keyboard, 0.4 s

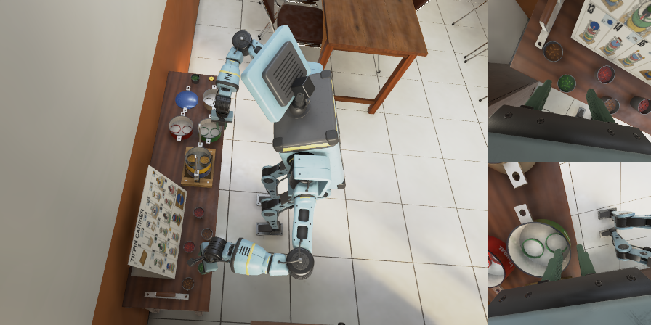R 26 1517 1022, 0 100 0, 100 0 -5, 28. L -32 1461 292, -25 97 -6, -22 0 98, 67. Base. Camera 1586, 9 88 47, 100 -10 0

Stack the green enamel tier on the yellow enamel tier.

R> f31
